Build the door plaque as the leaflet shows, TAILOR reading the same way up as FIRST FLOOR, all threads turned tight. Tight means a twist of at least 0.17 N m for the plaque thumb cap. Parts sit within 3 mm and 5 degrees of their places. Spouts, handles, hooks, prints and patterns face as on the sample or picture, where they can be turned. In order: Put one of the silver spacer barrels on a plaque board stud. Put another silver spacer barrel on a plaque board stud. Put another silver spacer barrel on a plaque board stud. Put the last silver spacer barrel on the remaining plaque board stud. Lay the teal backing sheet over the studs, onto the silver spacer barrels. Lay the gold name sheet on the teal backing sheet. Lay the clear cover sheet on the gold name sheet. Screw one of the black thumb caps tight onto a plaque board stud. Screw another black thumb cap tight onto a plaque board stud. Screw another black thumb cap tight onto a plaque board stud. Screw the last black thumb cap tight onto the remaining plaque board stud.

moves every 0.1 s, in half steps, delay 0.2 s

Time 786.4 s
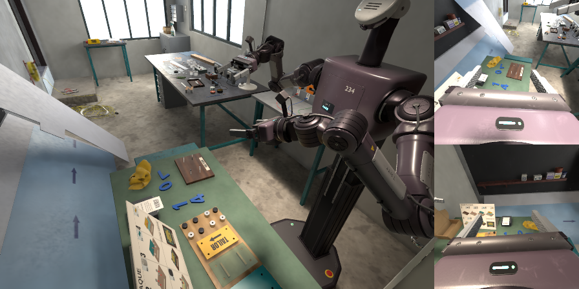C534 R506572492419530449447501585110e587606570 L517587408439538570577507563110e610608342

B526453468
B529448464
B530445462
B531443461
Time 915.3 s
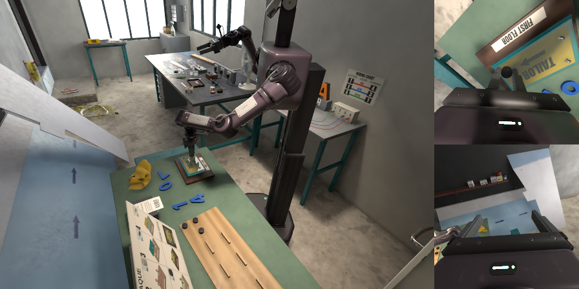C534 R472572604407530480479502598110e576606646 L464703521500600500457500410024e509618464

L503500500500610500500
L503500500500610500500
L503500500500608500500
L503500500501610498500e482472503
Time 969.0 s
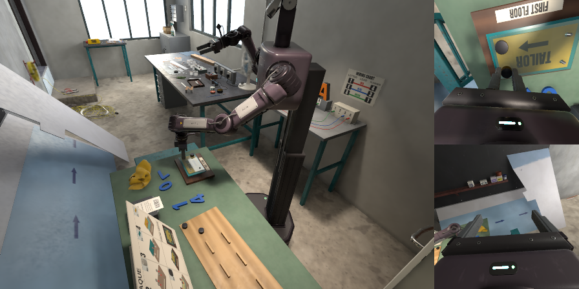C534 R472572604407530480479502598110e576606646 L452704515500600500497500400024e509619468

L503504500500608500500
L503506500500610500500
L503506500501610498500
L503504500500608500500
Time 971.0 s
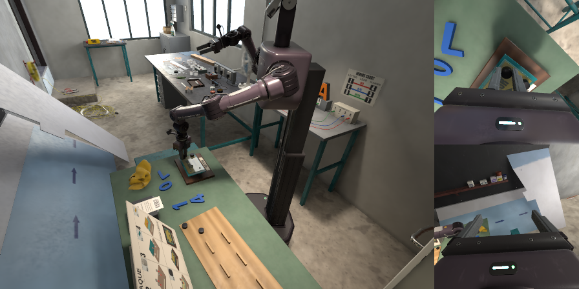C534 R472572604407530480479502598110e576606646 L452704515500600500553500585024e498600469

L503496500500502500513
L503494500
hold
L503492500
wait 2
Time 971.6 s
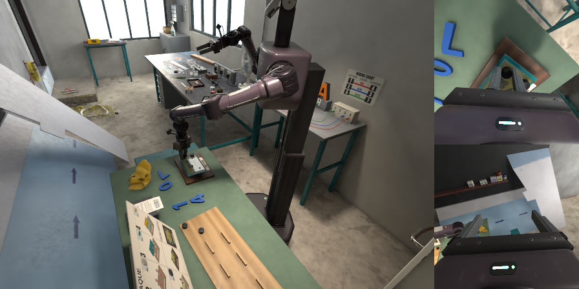C534 R472572604407530480479502598110e576606646 L452704515500600499553500585025e497600468

L504500495
hold
hold
hold
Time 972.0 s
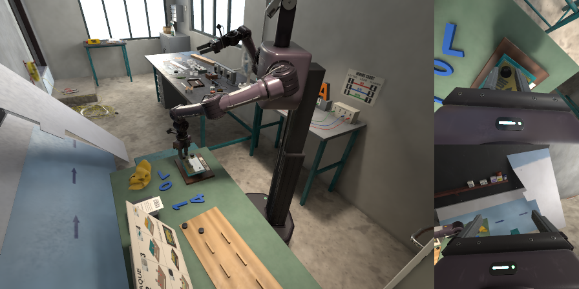C534 R472572604407530480479502598110e576606646 L452704515500600499554500584037e497600468

hold
L504480498500498500500
L504464493500496500500
L505462465502488501500
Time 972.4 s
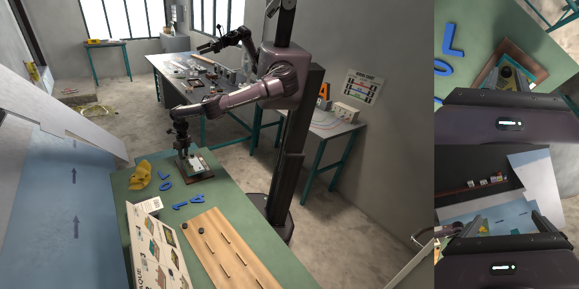C534 R472572604407530480479502598110e576606646 L452702515500600499553501585037e497599467

L509468435502478501500
L510480415500470500500
L512494409501466498500e513492428
L514500411501466498500
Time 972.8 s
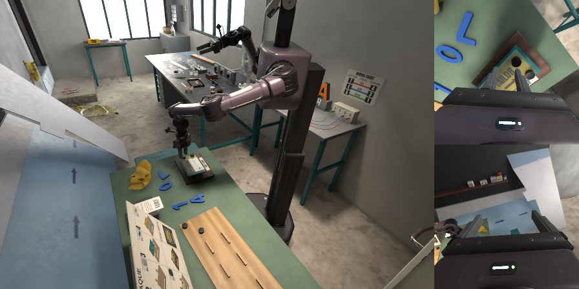C534 R472572604407530480479502598110e576606646 L453696503499600500540501592037e498596452

L511498411500466500500
L511500411500464500500
L512500409500464500500
L512500409500466500500
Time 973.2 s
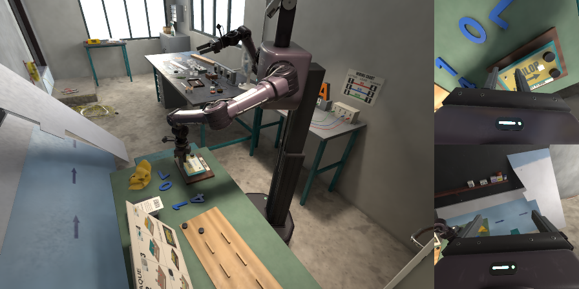C534 R472572604407530480479502598110e576606646 L455696484500600500514500599037e503595436

L512498409500466500500
L512500409500466500500
L512500409500466500500
L511498411500464500500
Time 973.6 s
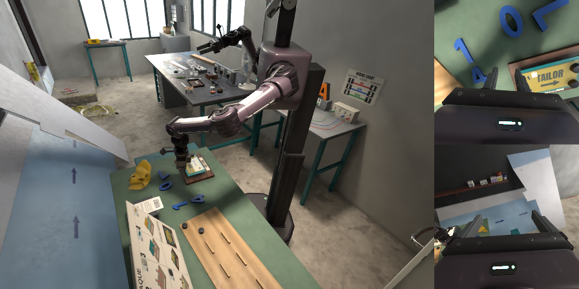C534 R472572603407530480479502598110e576606646 L458696464500600500488500599037e511594423

L511498411500464500500
L511498411500466500500
L511500411500466500500
L512500409500464500500
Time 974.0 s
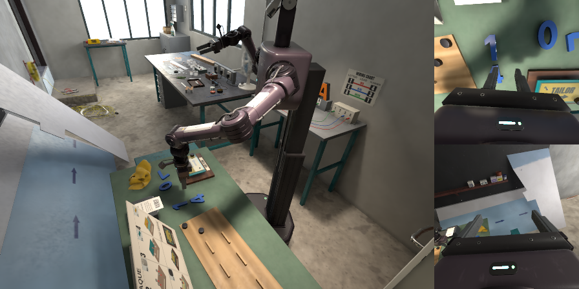C534 R472572603407530480479502598110e576606646 L460696444500600500462500592037e519593414

L512498409500464500500
L512498409500466500500
L512500409500468500500
L511510411500474500500
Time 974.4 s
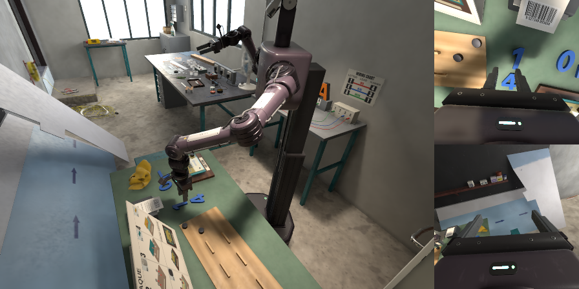C534 R472572603407530480479502598110e576606646 L462696424500600500438500579037e525591408

L510522418500482500500
L508540439
L507556467
L505554488
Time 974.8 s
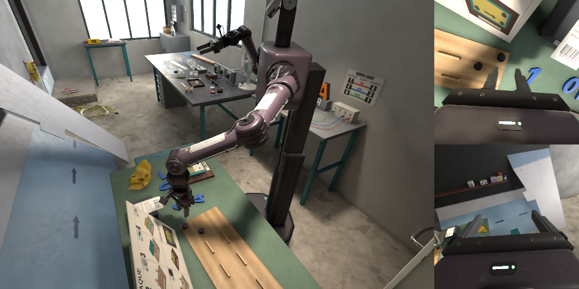C534 R472572603407530480479502598110e576606646 L464701407500600501428500569037e527593408

L501542498
L502522501
L503504503499500502500
hold
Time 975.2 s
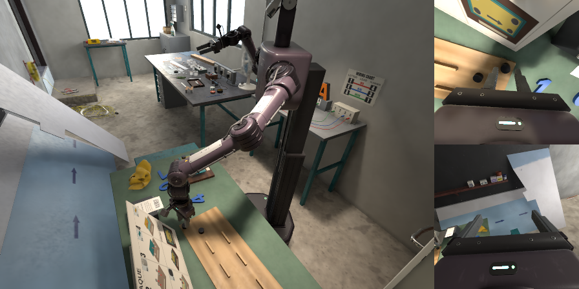C534 R472572603407530480479502598110e576606646 L464711405500600501428500569037e524598412

L503498500
hold
hold
hold
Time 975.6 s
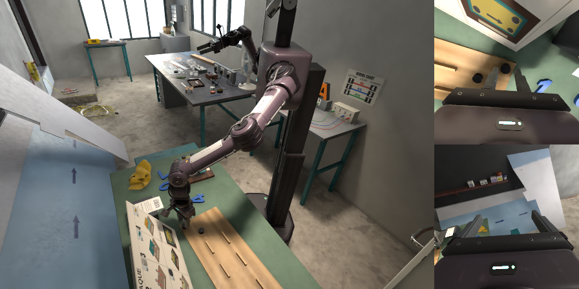C534 R472572603407530480479502598110e576606646 L464711405500600500428500569037e525598411

hold
hold
hold
L502498501
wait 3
L504506501
L507516498500498500500
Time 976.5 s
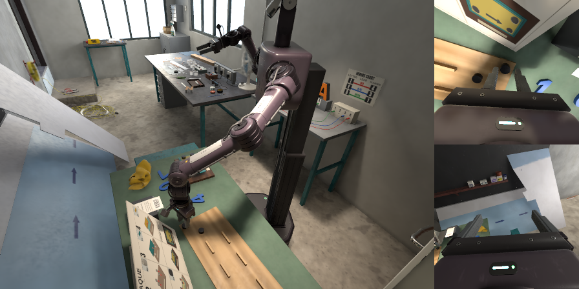C534 R472572603407530480479502598110e576606646 L464711406500600500428500569037e525598411

L505520497
L503518500
L500512503
hold
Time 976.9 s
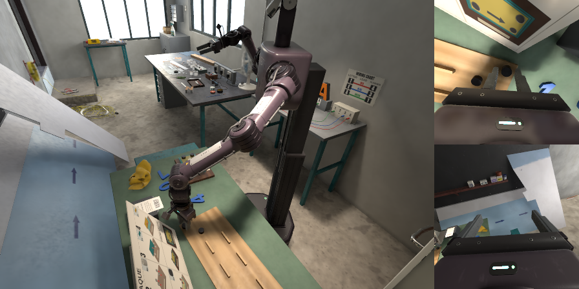C534 R472572603407530480479502598110e576606646 L465715405500600500427500569037e524600413

hold
L504496501500500500478
hold
hold
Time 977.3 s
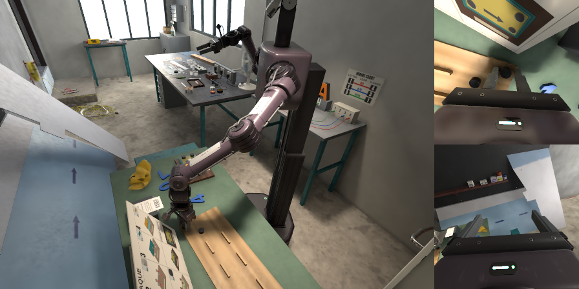C534 R472572603407530480479502598110e576606646 L465715405500600500427500569037e523601414

hold
hold
hold
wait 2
L502482501
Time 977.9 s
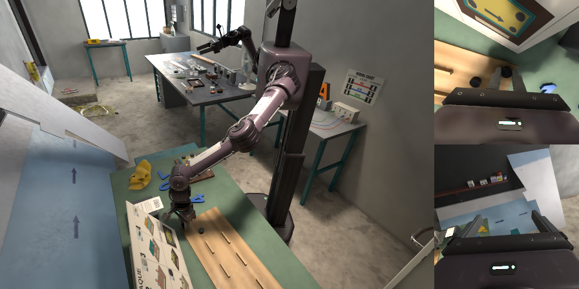C534 R472572603407530480479502598110e576606646 L465715405500600500427500569024e524600414

L502462501500496500500
L503436500500486500500e513462472
L503420505500476500500
L507426524500468500500
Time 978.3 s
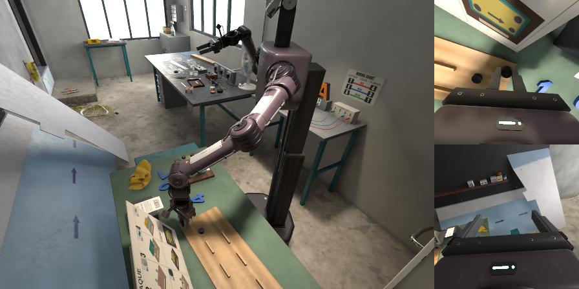C534 R472572603407530480479502598110e576606646 L464708405500600500424500565024e526596410

L509442546500466500500
L511466566500466500500
L512486577500464500500
L515498580501464498500
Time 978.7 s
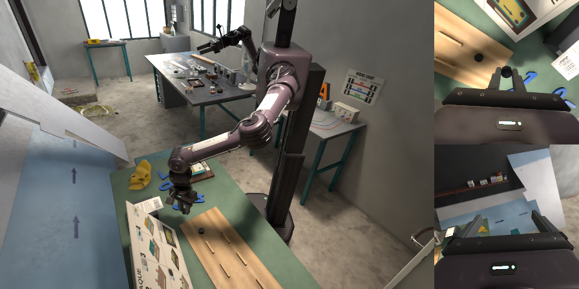C534 R472572603407530480479502598110e576606646 L466695414500600500410500544024e531590405

L515500580501464498500
L514500581500464500500
L514500581500466500500
L515498580500466500500
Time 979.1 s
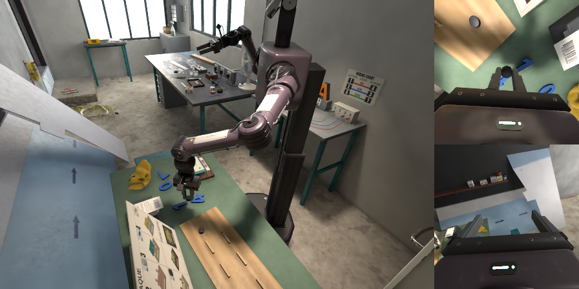C534 R472572603407530480479502598110e576606646 L468695432500600500402500518024e530593406

L513498578500464500500
L513500578500464500500
L513500578500464500500e474514525
L514498581502464501500e474516528
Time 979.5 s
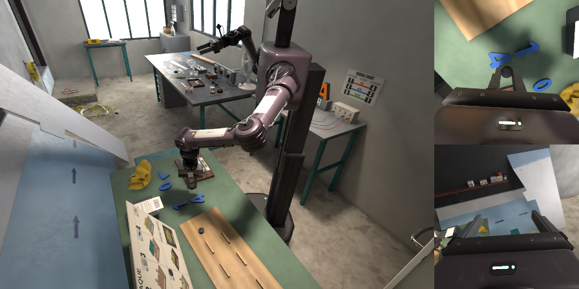C534 R472572603407530480479502598110e576606646 L471695449500600500400500492024e527597410

L513498578500464500500
L515500577501466498500
L513498578501466498500
L514498581500464500500e470520543
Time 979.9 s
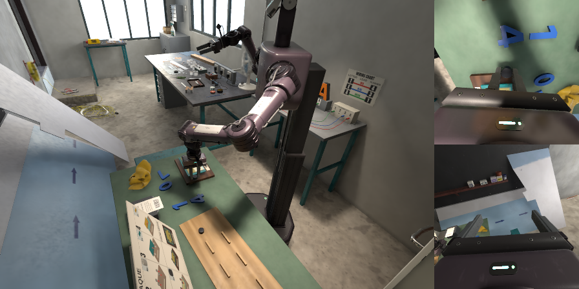C534 R472572603407530480479502598110e576606646 L473695467500600500406500466024e521602416

L514500584500466500500e462510546
L514506584500474500500e461508551
L515514580500482500500e461504554
L510524554e474506541
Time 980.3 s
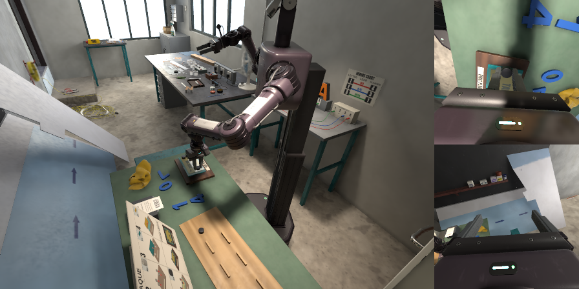C534 R472572604407530480479502598110e576606646 L476696485500600500417500444024e514605426

L505530525e490510525
L505520507502500501500
hold
hold
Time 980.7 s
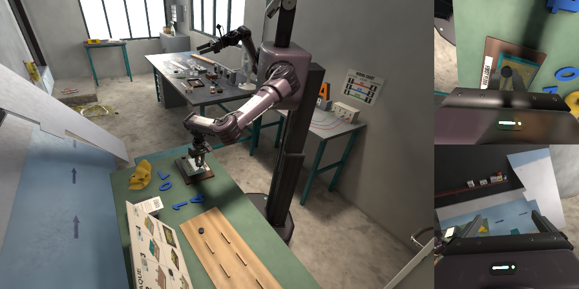C534 R472572604407530480479502598110e576606646 L477701493500600500419500441024e511606432

hold
hold
hold
hold
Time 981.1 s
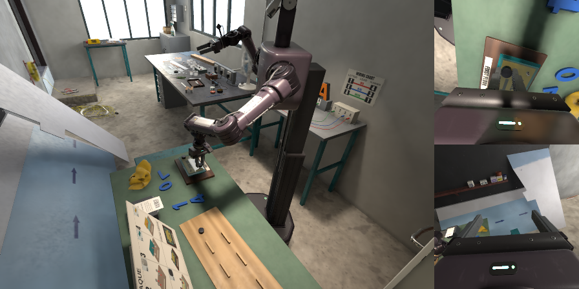C534 R472572604407530480479502598110e576606646 L477701493500600500419500441024e511606432

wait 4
L501500496
hold
hold
hold
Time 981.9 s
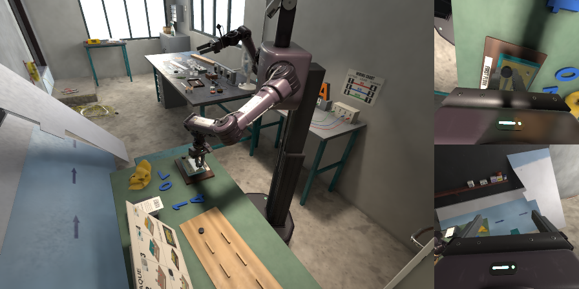C534 R472572604407530480479502598110e576606646 L477701493500600500419500441024e511606432

L500502497
L498504496
hold
L503502497
L503504497
